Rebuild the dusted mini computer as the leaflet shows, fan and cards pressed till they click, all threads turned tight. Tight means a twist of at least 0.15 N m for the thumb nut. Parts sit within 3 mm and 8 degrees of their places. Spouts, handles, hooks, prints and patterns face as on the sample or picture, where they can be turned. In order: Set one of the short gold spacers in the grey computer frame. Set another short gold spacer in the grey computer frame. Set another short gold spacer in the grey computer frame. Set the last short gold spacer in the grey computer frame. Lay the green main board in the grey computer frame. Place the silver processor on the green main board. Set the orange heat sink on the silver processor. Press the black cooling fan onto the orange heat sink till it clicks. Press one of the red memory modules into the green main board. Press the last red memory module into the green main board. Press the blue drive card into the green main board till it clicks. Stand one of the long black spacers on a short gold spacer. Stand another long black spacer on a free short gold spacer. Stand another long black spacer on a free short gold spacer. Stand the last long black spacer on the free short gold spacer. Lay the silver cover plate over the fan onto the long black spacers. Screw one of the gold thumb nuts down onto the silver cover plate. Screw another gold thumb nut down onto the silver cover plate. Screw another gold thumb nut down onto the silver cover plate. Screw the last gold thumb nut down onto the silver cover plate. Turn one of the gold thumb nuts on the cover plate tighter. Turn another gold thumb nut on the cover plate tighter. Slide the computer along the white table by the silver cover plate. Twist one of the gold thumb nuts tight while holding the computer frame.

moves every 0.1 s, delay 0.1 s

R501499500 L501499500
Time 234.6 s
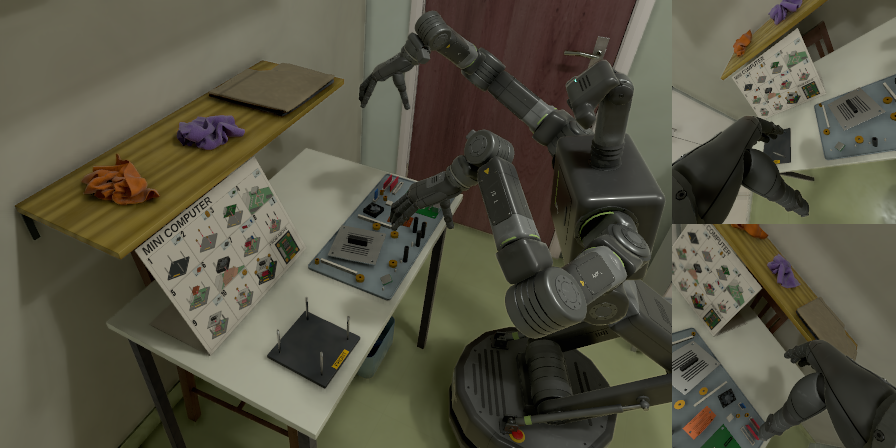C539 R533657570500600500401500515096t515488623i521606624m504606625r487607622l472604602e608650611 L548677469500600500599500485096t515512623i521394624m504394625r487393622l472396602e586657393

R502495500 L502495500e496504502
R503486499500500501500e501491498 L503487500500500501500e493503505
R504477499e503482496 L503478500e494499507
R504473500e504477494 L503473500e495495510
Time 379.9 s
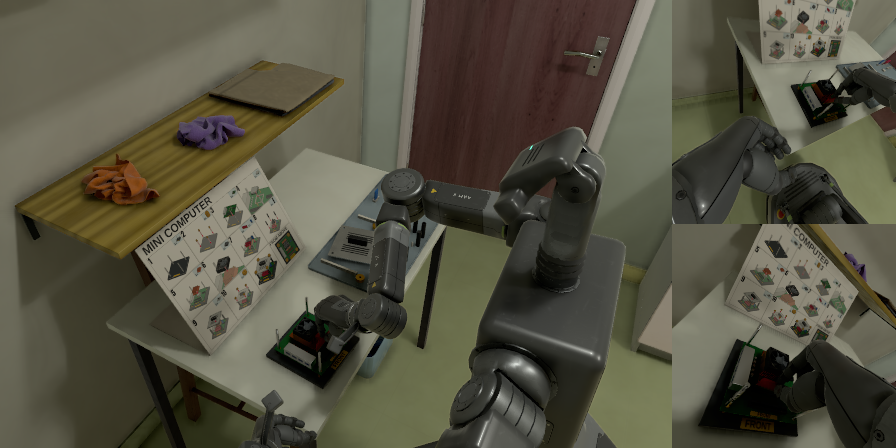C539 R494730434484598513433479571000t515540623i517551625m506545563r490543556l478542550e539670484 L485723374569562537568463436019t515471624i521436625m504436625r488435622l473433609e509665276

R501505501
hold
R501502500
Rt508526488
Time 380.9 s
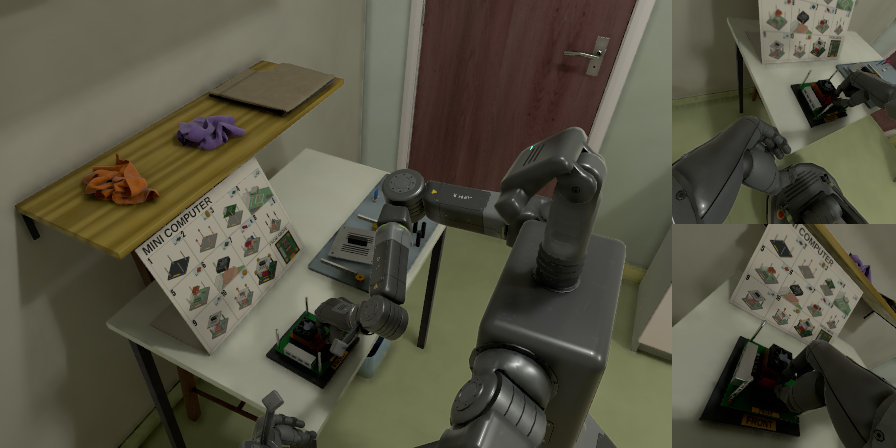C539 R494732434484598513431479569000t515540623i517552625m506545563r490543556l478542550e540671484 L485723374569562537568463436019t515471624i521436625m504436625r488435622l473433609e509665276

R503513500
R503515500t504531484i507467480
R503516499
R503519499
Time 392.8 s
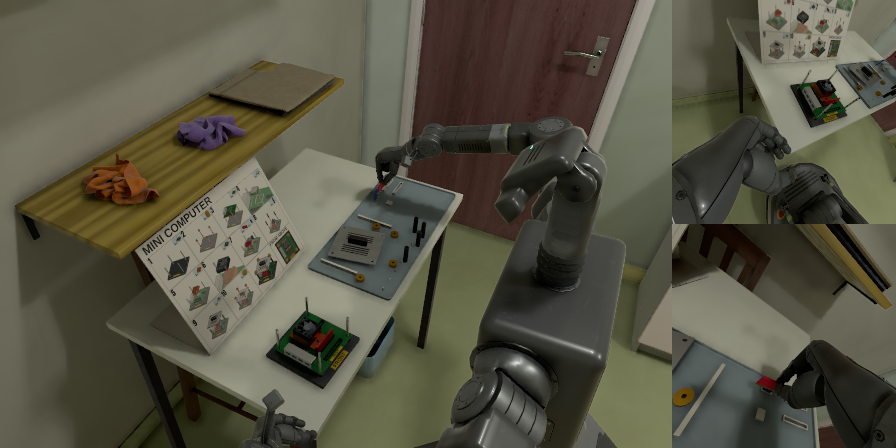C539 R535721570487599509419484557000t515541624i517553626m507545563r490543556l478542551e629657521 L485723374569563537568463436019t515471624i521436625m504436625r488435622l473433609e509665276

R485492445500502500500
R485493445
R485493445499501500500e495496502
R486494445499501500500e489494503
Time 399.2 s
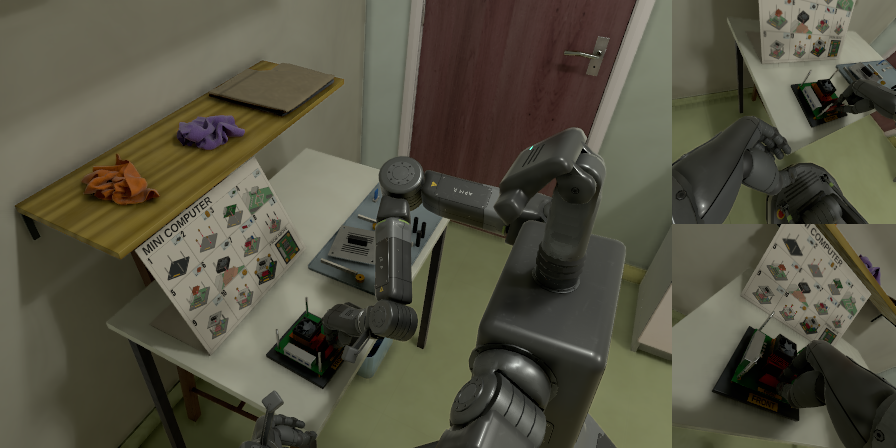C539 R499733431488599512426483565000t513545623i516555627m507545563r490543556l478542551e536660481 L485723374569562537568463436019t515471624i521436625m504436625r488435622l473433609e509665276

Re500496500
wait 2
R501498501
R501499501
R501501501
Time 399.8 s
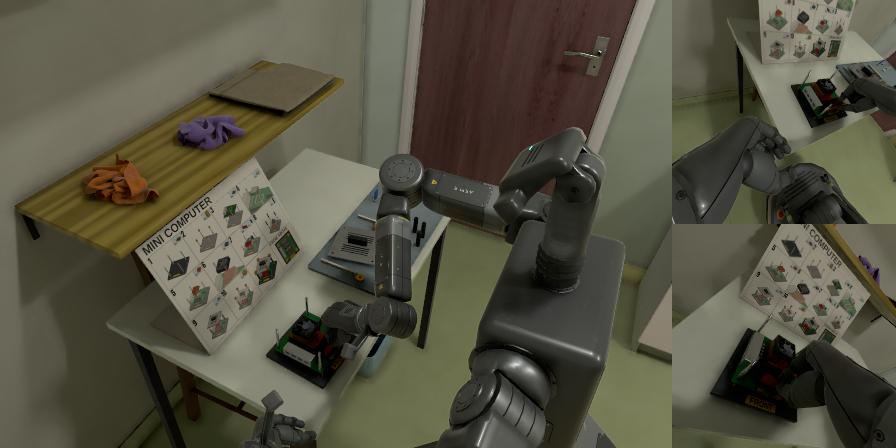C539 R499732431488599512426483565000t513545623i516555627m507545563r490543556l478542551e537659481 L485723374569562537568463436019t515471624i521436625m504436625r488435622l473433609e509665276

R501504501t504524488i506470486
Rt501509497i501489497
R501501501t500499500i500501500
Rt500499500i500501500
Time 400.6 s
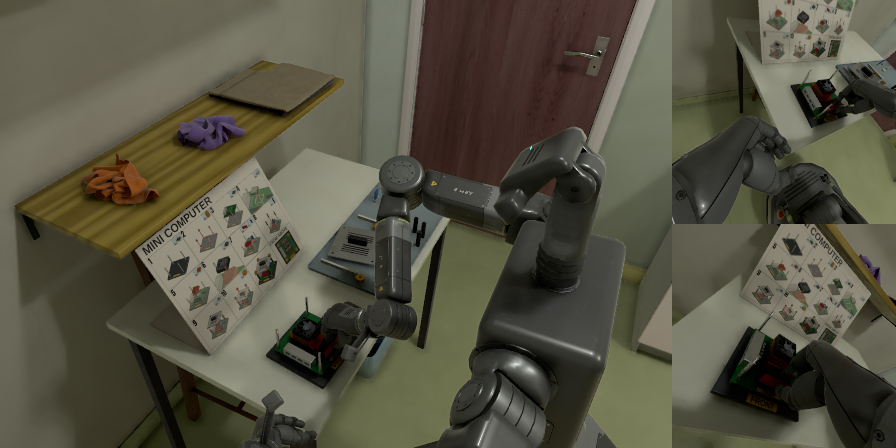C539 R499733431488598512426483565000t513540624i516559627m507545563r490543556l478541551e537659481 L485723374569562537568463436019t515471624i521436625m504436625r488435622l473433609e509665276

Rt502495500i500501499m500499504r500498506l500499504
Rt501498501i500498500m500498507r500499504
Rt501500501m500499504r500497504l501499506
Rm500501504r500498503
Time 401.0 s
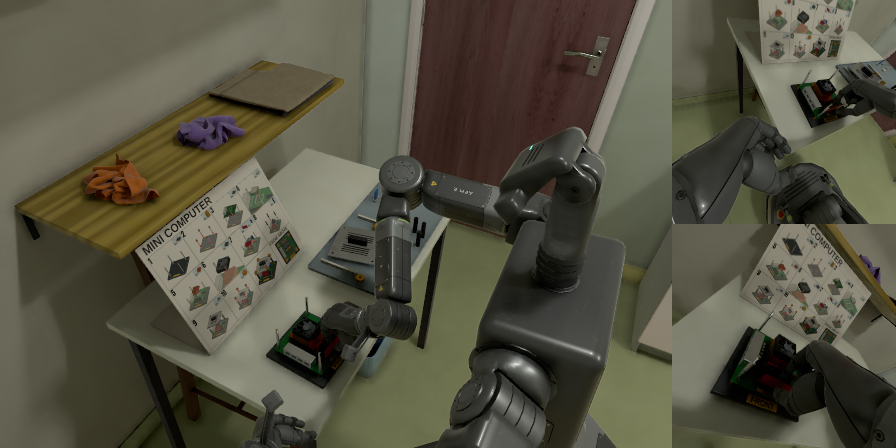C539 R499733431488598512426483565001t515535624i516560626m507544569r490541561l478540555e537659481 L485723374569562537568463436019t515471624i521436625m504436625r488435622l473433609e509665276

Rm500500502r500499503l501499504
Rm499500502r500500502l500500502
Rr500500502l500500501
R501498501m500500502r500501501
R501490501r500501501
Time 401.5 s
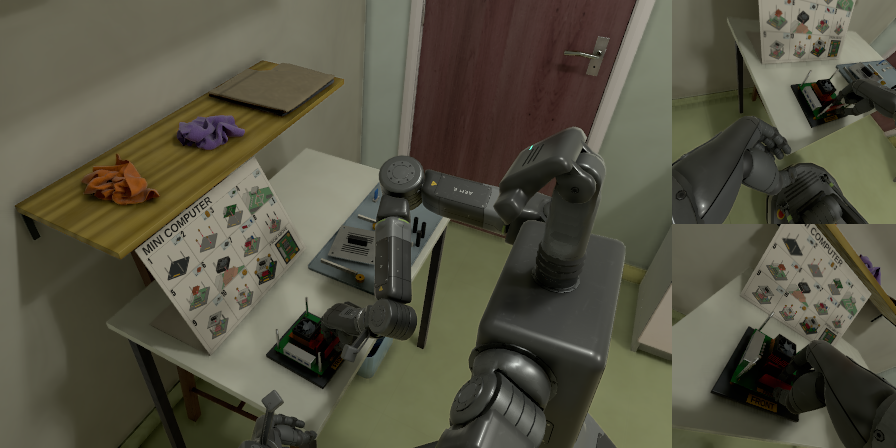C539 R499733431488598512426483565001t515536625i516559626m506544572r490539565l479539559e537659481 L485723374569562537568463436019t515471624i521436625m504436625r488435622l473433609e509665276

R501481501r500501501
R501472500e502482502
R501468502e504479504
R503469509e508479510
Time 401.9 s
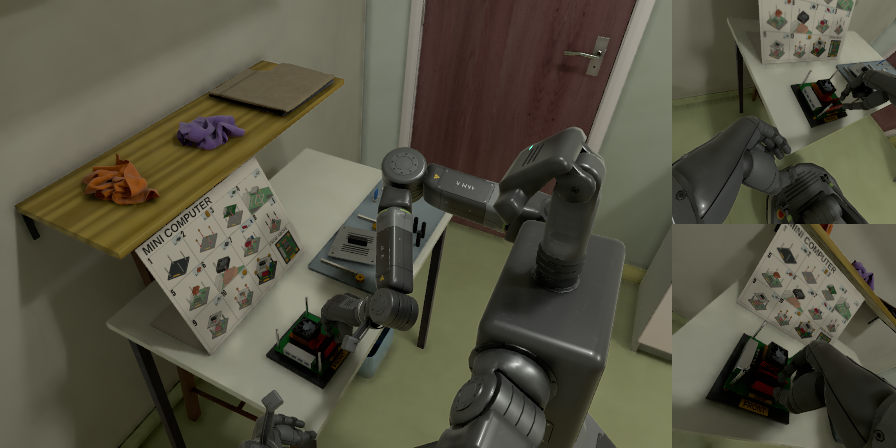C539 R499722432487598512426483565001t515536625i516559626m506544574r490540566l479539559e538653482 L485723374569562537568463436019t515471624i521436625m504436625r488435622l473433609e509665276

R506476519t500498500i500501500e514482519
R508483533500499500500t500497500i500502500e523484530
R510487545
R512492551500499499500
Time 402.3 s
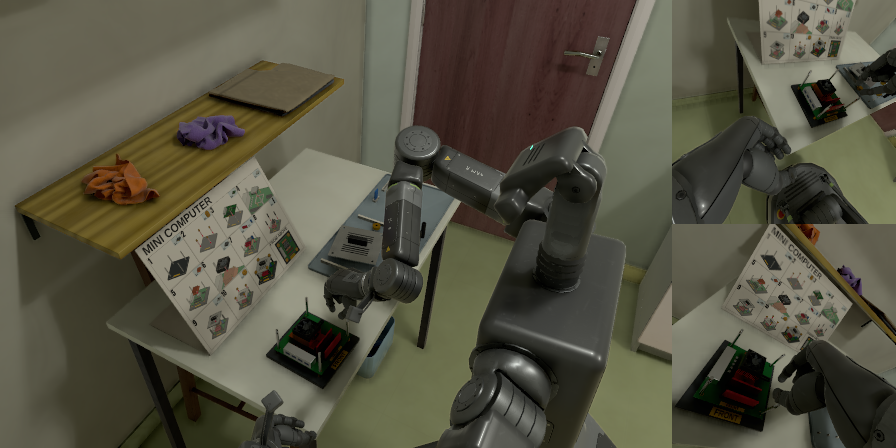C539 R501715442487598512425483564003t515534625i516560626m506544574r490540566l479539559e544647490 L485723374569562537568463436019t515471624i521436625m504436625r488435622l473433609e509665276

R513495553
R513498554501499499500e547495537
R512499554m500499500e549496532
R512500554e552499529
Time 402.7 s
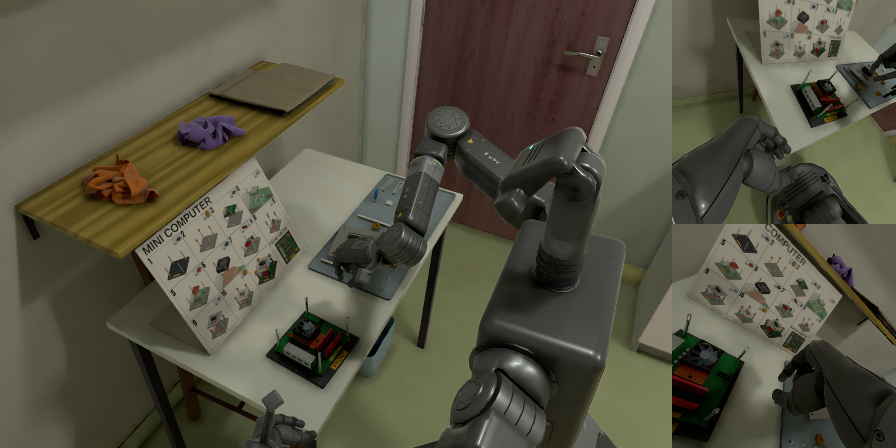C539 R506713465489599512424483563005t515533625i516560626m506544574r490540566l479539559e563644508 L485723374569562537568463436019t515471624i521436625m504436625r488435622l473433609e509665276

R513501553501499500500e553500525
R513502553501499499500
R513502553
R512502554501499500500e551507512
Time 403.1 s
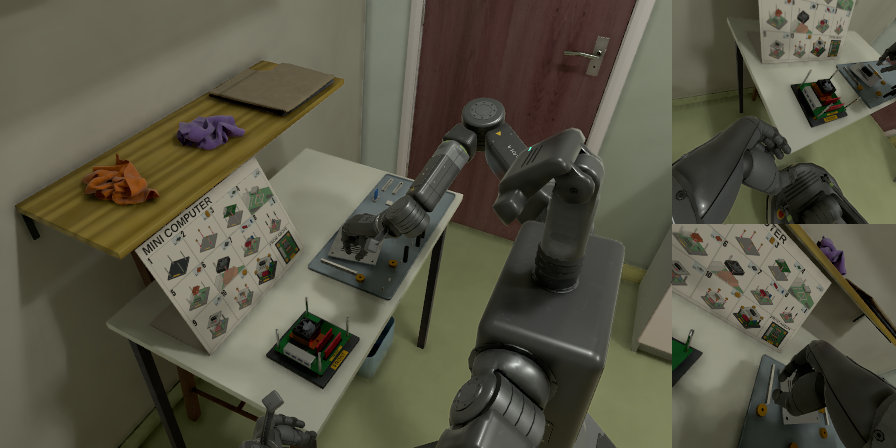C539 R512714490490599513423484562004t515533624i516560626m506543574r490540566l479539559e592646521 L485723374569563537568463436019t515471624i521436625m504436625r488435622l473433609e509665276

R513503554e550507508
R512502554501499500500e546508505
R512503553e540509501
R512503553500499499500e536511501
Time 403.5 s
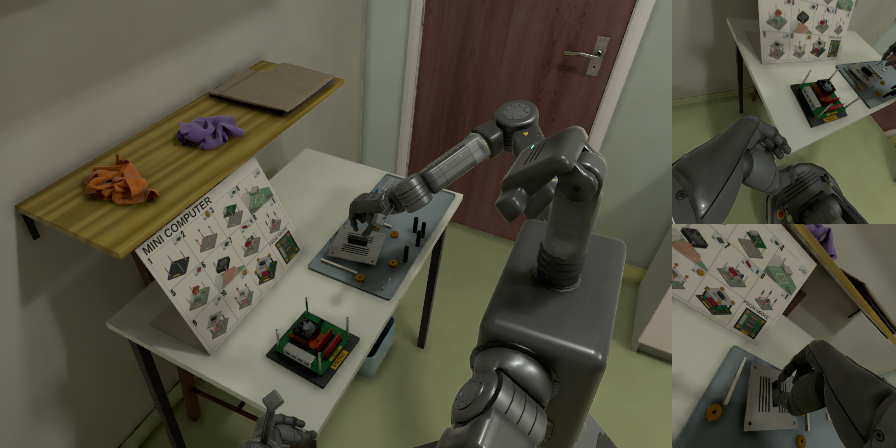C539 R517715511490598514422483561004t515533624i516560626m506543574r490540566l479539559e607648523 L485723374569562537568463436019t515471624i521436625m504436625r488435622l473433609e509665276

R512503554501499499500e533514498
R512503554
R512503553501499500500
R512503551
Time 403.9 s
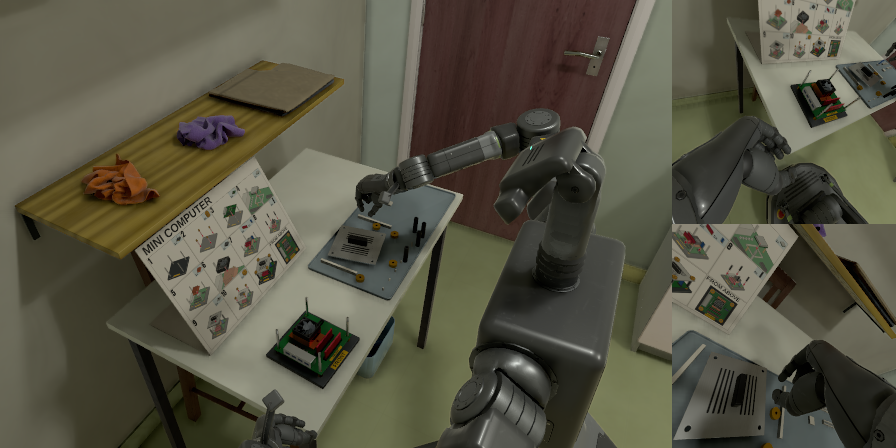C539 R522717536491599514421484559004t515533624i516560626m506543574r490540566l479539559e623654522 L485723374569563537568463436019t515471624i521436625m504436625r488435622l473433609e509665276

R512503551501499499500
R511504550
R511505550
R511507548501499500500
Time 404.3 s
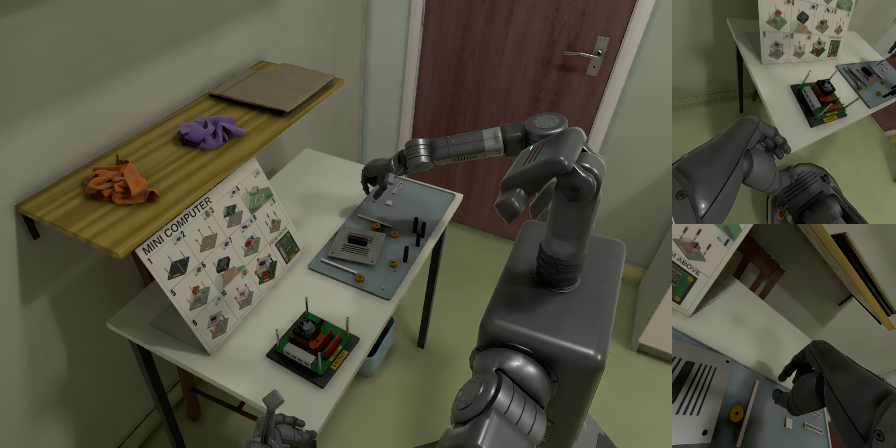C539 R527719556492599515420484558004t515533624i516560626m506543574r490540566l479539559e626655522 L485723374569563537568463436019t515471624i521436625m504436625r488435622l473433609e509665276

R510508547
R510510543
R509512537501500499500
R506515526
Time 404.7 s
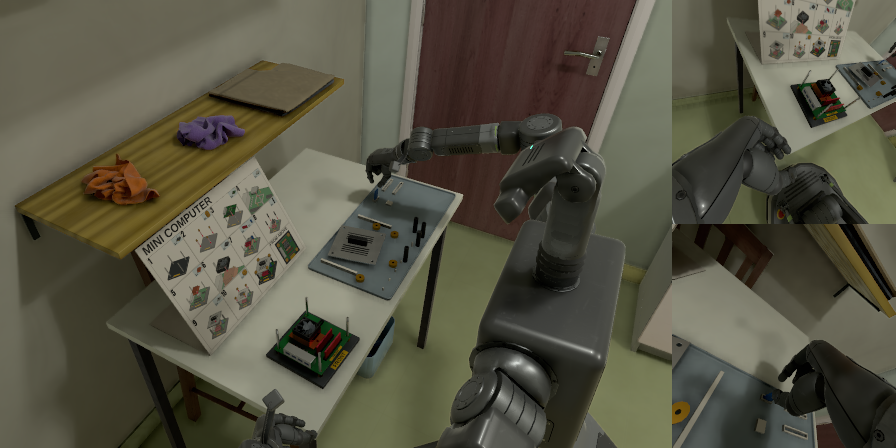C539 R532724577492599515420485557004t515533624i516560626m506543574r490540566l479539559e622657523 L485723374569563537568463436019t515471624i521436625m504436625r488435622l473433609e509665276

R502516514
R501513505
R501508500
R501503499
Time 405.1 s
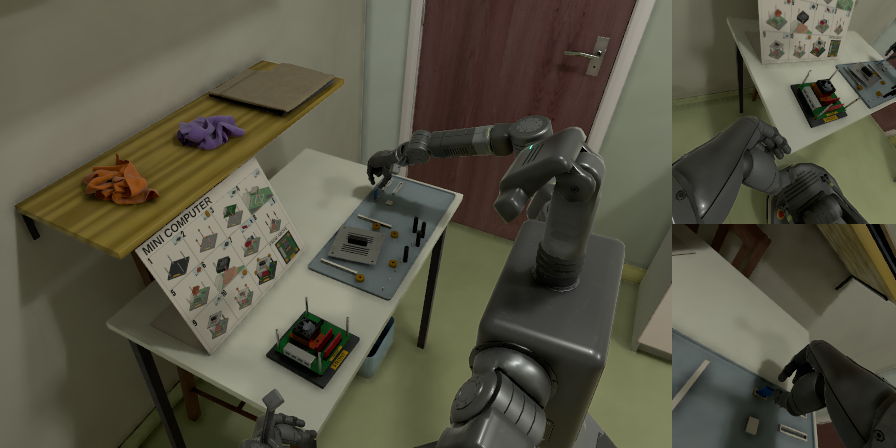C539 R533730581492598516420485557004t515533624i516560626m506543574r490540566l479539559e619658523 L485723374569563537568463436019t515471624i521436625m504436625r488435622l473433609e509665276

R500500499
hold
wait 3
R499499499
hold
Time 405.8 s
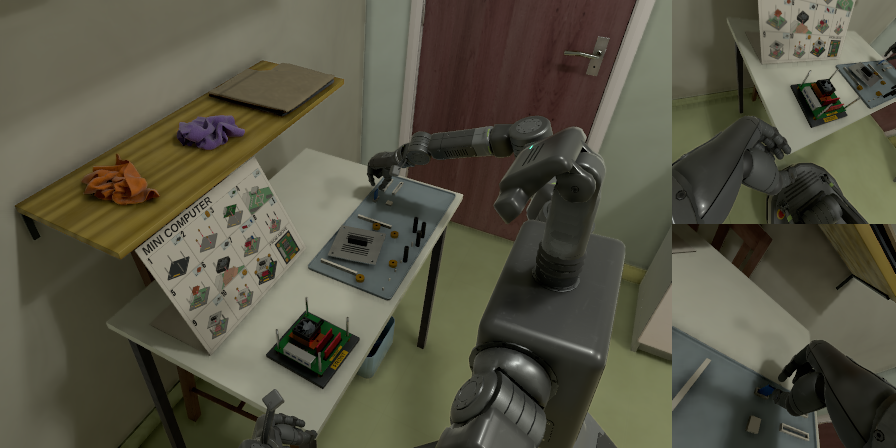C539 R533730581492598516420485557004t515533624i516560626m506543574r490540566l479539559e619658523 L485723374569563537568463436019t515471624i521436625m504436625r488435622l473433609e509665276

hold
hold
R500505499500498500500
R501510500
R501512500500498500500
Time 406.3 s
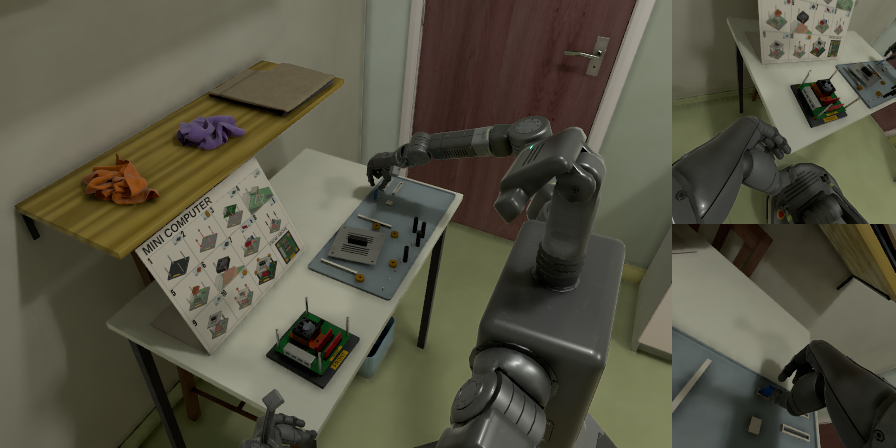C539 R532731581492598516419485557004t515533624i516560626m506543574r490540566l479539559e619659523 L485723374569563537568463436019t515471624i521436625m504436625r488435622l473433609e509665276

R500511500
hold
R500501499
R500499499
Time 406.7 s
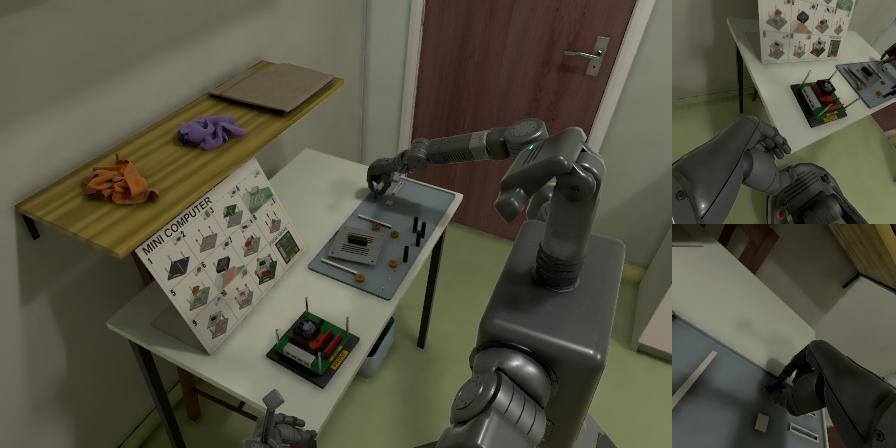C539 R532736581492598515418485555004t515533624i516560626m506543574r490540566l479539559e617660523 L485723374569563537568463436019t515471624i521436625m504436625r488435622l473433609e509665276

Rt500505500i501493500
hold
Rt500505500i501492499
Rt500505500i500495499
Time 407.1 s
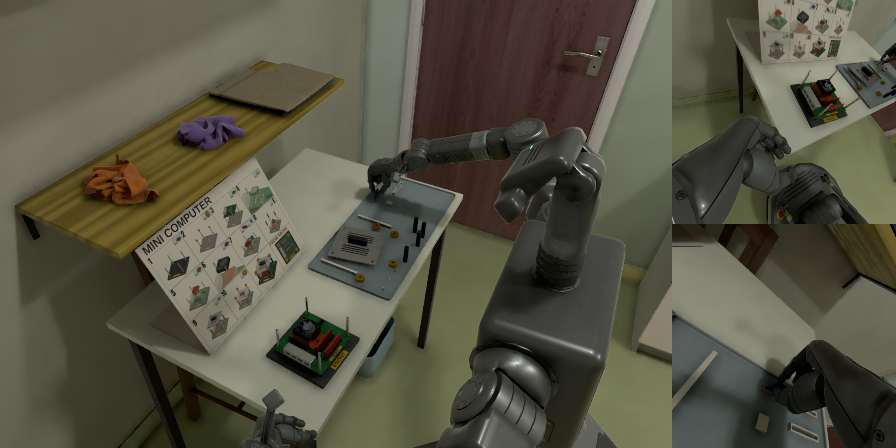C539 R532736581492598516418485555000t515537625i516555626m506543574r490540566l479539559e617660523 L485723374569563537568463436019t515471624i521436625m504436625r488435622l473433609e509665276

R500495500t500502500i500498500
R500488500t501510496i502488496m500500499r500500499l500500499
R500483500t502520491i504477490m500500497r500500497l500500497
R500482499t504528486i506473485l501500497e505494499
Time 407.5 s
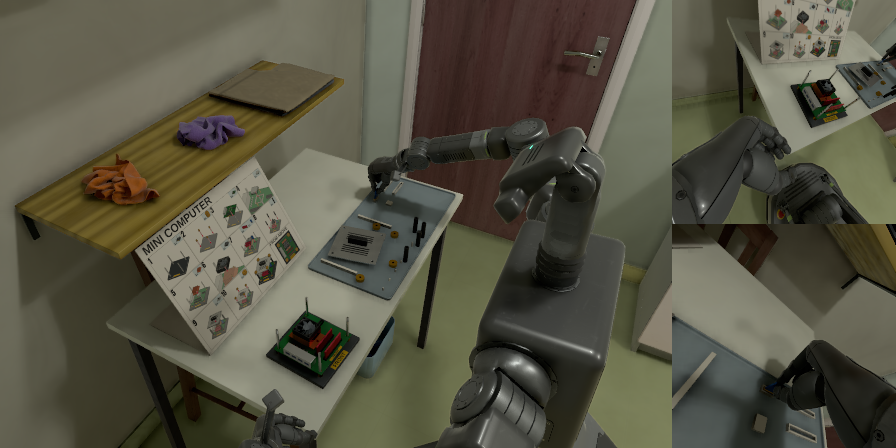C539 R532733581492598516418485555000t515537625i517551625m506543573r490540565l478539559e619659523 L485723374569563537568463436019t515471624i521436625m504436625r488435622l473433609e509665276

R500487499t504529486i505475486m500500497r500500497e503493499
Rt504529487i505473486m500500497r500500497l501501498
Rm500500497l500500498
Rm500500497r500500497l500500498
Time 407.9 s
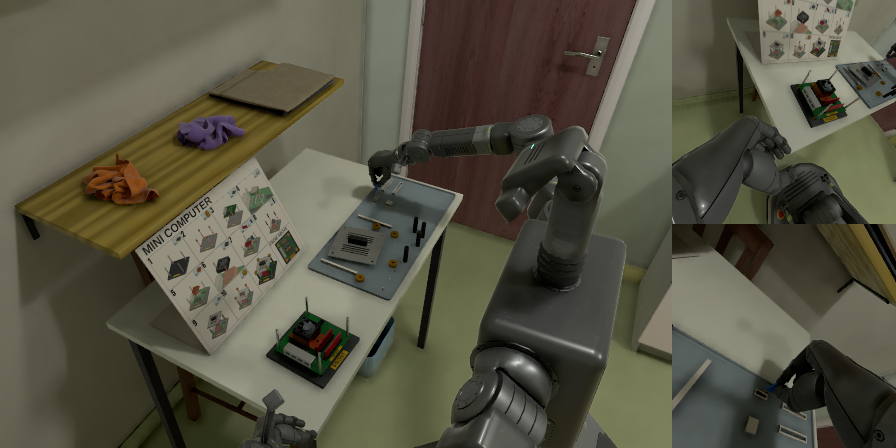C539 R532729581492598516418484555000t514540624i517551625m506543570r490540562l479540556e619658523 L485723374569563537568463436019t515471624i521436625m504436625r488435622l473433609e509665276

Rt506527487m500500497r500500497l500500498
R500495497
R498489493m500500497r500501498l500501498
R495485483500501500500
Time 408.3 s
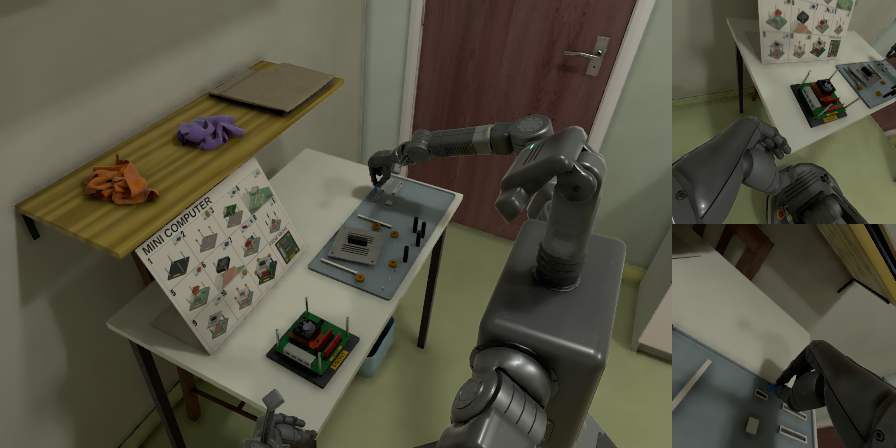C539 R532728580492598516418485555000t514540624i517551626m507543566r491540559l479540553e619657523 L485723374569563537568463436019t515471624i521436625m504436625r488435622l473433609e509665276

R491485470500502500500
R487487458500502500500m500501498r499501499l500501499
R485490452501502501500
R483492448500502501500
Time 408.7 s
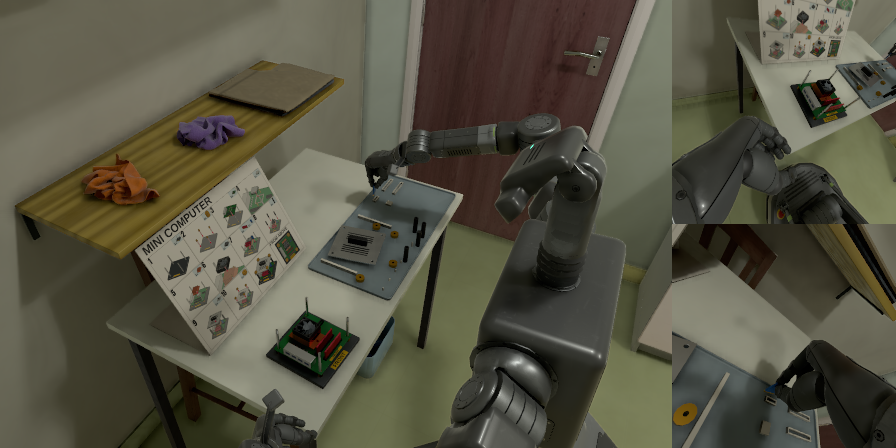C539 R529723569492598516419484557000t514540624i517551626m507544564r490541557l478541552e623656522 L485723374569563537568463436019t515471624i521436625m504436625r488435622l473433609e509665276

R484494448500503500500m500501500r500501499e494497501
R483495447500503500500e486494502
R483496447500502500500
R483498447499502500500
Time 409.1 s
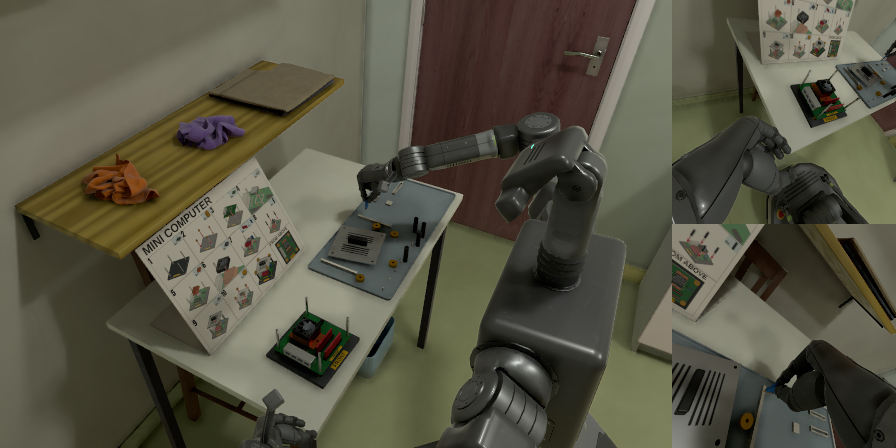C539 R521720546492598517422483560000t514540624i517551626m507545563r490542556l478542551e621655523 L485723374569563537568463436019t515471624i521436625m504436625r488435622l473433609e509665276

R483497448499503500500
R483498448
R484498449500502500500e465494500
R484498448500503500500e459493498
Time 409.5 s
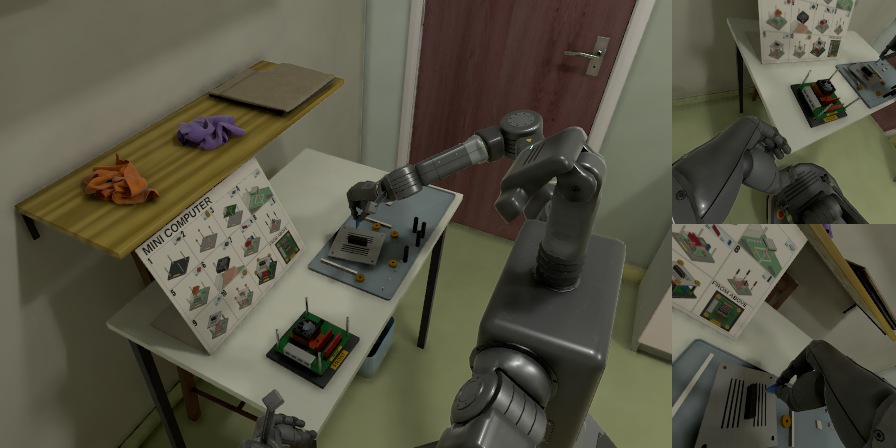C539 R513719521492598517424483563000t514540624i517551626m507545563r490542556l478542551e606654523 L485723374569563537568463436019t515471624i521436625m504436625r488435622l473433609e509665276

R484497447500503500500t507528487r500501500e453495494
R484498447500502500500e453497492
R484498448500502500500e449497487
R484499448500502500500e447499483
